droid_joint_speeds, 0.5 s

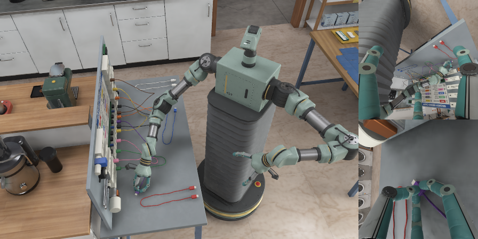R joints 43 30 -58 66 45 -40 -144, 692 -237 16, 69 16 -71, -69 -16 -71, 6, tips 0 -5 140, 14 3 144, -14 2 144. L joints 95 71 -96 122 -88 76 52, 383 231 286, -2 -53 -85, 88 39 -27, 142, tips 0 82 147, 71 -41 147, -71 -41 147. Torso joints 482. Base. Camera 1164 479 1491, -51 -43 -74, -61 79 -4

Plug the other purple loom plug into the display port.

[0.00, 0.06, 0.02, 0.16, 0.01, -0.12, 0.09, 0.88, 0.000, -0.001, 0.002, 0.000, 0.000, 0.000, 0.001, 0.002, 0.001, 0.00, 0.00, 0.00, 0.00, 0.00, 0.00, 0.00, 0.00, 0.000, 0.000, 0.000, 0.000, 0.000, 0.000, 0.000, 0.000, 0.000, 0.000, 0.000, 0.000, 0.000]
